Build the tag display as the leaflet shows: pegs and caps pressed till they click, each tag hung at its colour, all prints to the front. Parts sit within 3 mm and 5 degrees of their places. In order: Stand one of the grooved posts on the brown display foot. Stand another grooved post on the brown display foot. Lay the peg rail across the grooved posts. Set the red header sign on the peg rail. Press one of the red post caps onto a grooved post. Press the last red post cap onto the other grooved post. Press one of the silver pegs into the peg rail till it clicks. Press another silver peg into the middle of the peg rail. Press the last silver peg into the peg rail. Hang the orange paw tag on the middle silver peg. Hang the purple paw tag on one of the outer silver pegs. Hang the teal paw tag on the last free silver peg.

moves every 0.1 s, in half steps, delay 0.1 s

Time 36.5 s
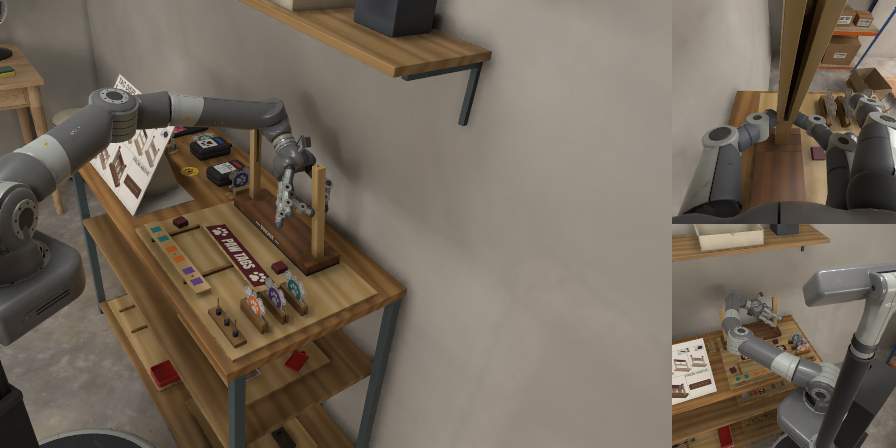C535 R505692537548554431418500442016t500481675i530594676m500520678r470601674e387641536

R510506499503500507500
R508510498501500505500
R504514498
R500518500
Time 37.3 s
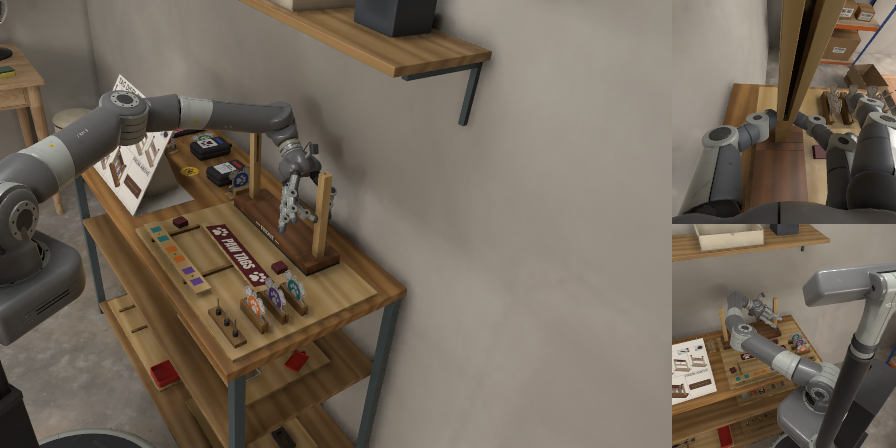C535 R507697537546557432418497442016t500481675i530594676m500520678r470601674e391643536

Rt500530485m500451470r500505497
Rt500511496m500481493r500502499
Rt500499500m500500501r500501500
Rt500498500m500502500r500499500
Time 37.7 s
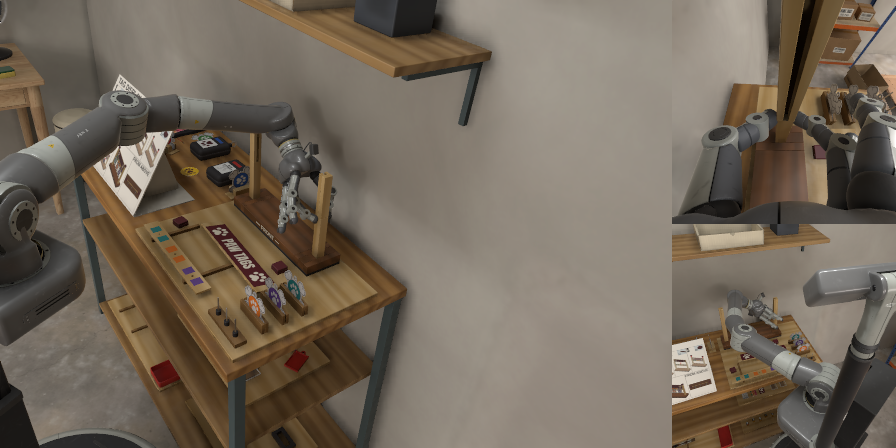C535 R507697537546557432418497442019t500479675i530594676m500521678r470603674e391643536

Rt500497500m500502500
Rt500496500m500503499r500498502
Rt500490500i500514493m500508499r500510494
R500500500i500517491r500516489
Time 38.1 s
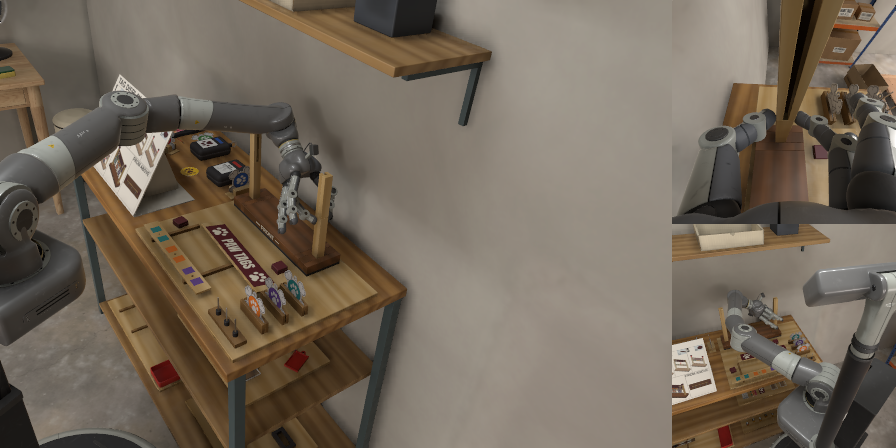C535 R507697537546557432418496442028t500474675i530597675m500526678r470603673e391643536

Ri500517490m500505500r500517488
Rt500497501i500516489r500514489
R500498500i500513490r500509492
R498494503i500510492r500506495
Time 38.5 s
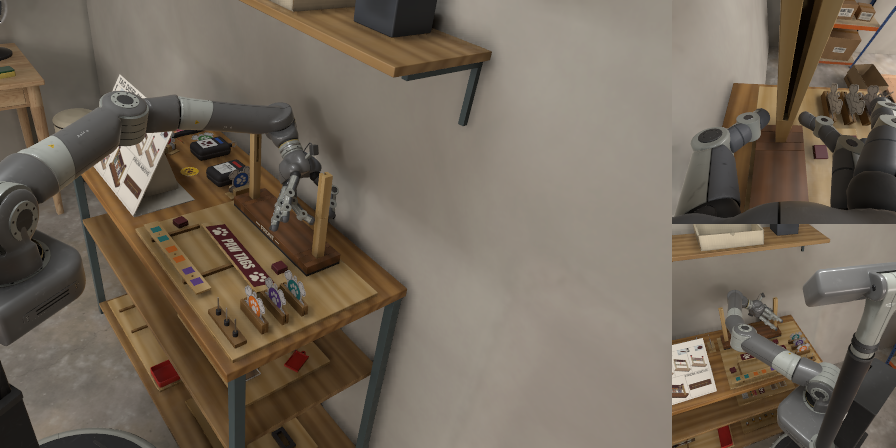C535 R507697537546557432418496442040t500468676i530619662m500531678r470621660e391643536

R496486507
R491480511
R490476513i500502499
R492476514
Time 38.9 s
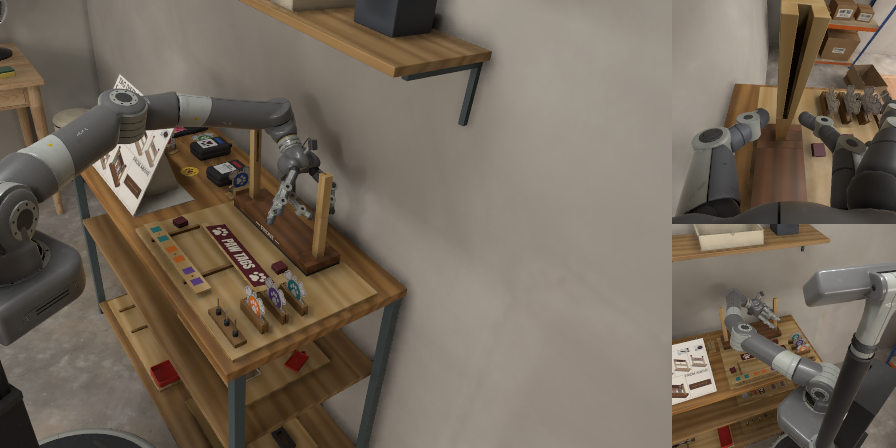C535 R506693539546557432418497442040t500468676i530624657m500531678r470625657e390641536

R494480510
R497490505
hold
hold
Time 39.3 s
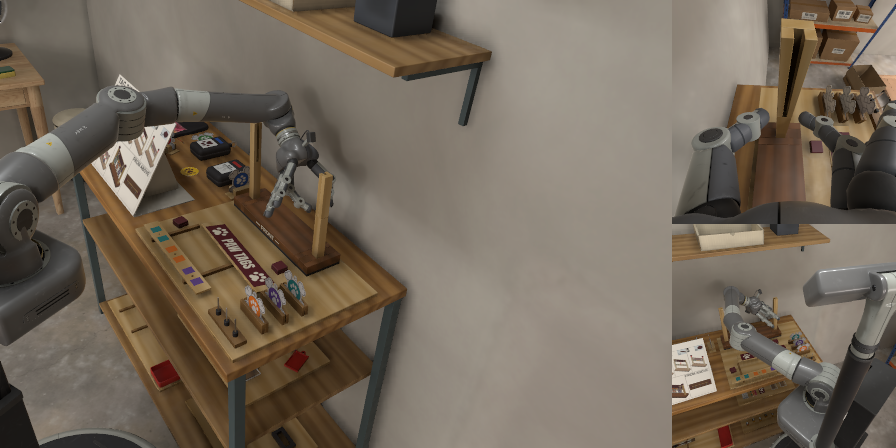C535 R505691541546557432418497442040t500468676i530625657m500531678r470625657e390640536

R500500500
Rt500499500
Rt500491503i500495504m500509503r500495504
Rt500471506i500485512m500524505r500485512
Rt500453503i500474517m500544503r500474517
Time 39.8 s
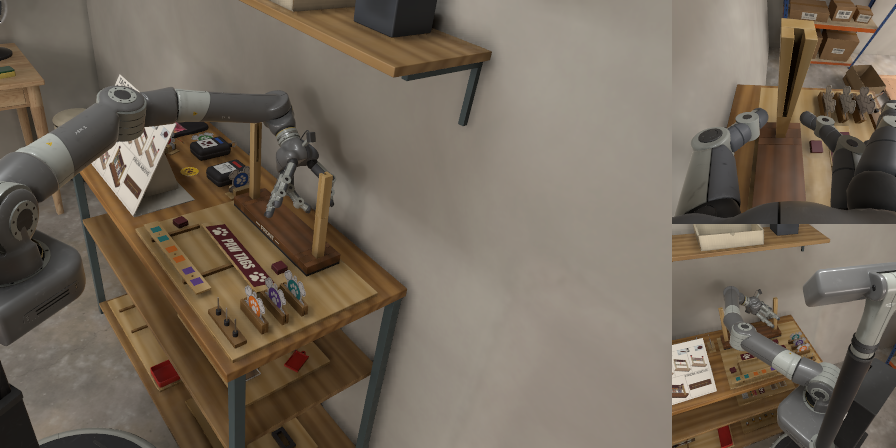C535 R505691541546557432418496442059t500458679i530619662m500540681r470619662e390640536

Rt500451497i500472516m500545498r500473516
Ri500480510r500480510
Rt500480494m500519495
hold
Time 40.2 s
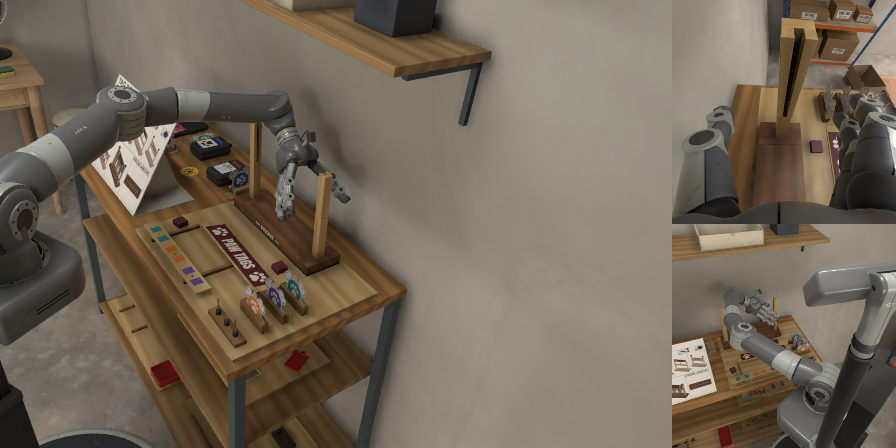C535 R505691541546557432418496442150t500412677i530592677m500585679r470592678e390640536

Rm500505499
Rt500502499i500495500m500496500r500495500
R498498499500496504500t500511500i500487500m500487500r500487500
R494498499498494508500t500512500i500488500
